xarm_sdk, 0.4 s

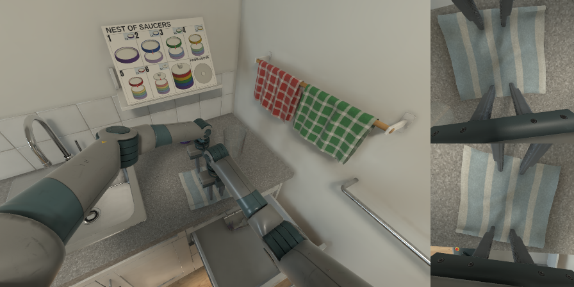R 612 96 929, 3 2 -100, 54 -84 0, 39. L 746 184 931, 3 2 -100, -55 84 0, 40. Base. Head 10 42. Camera 141 16 1672, 73 13 -67, 17 -99 0
right.set_servo_cartesian([612.2, 95.9, 929.2, 179.9, -1.7, 32.8])
right.set_gripper_position(261)
left.set_servo_cartesian([746.1, 183.8, 930.8, 179.8, 1.9, -146.6])
left.set_gripper_position(262)
base.move(0.0, 0.0, 0.0)
head.move(9.9, 42.0)

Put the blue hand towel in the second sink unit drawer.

right.set_servo_cartesian([612.9, 96.0, 926.8, 179.7, -1.9, 32.8])
left.set_servo_cartesian([746.4, 183.9, 928.2, 179.9, 2.1, -146.7])
head.move(9.8, 42.0)
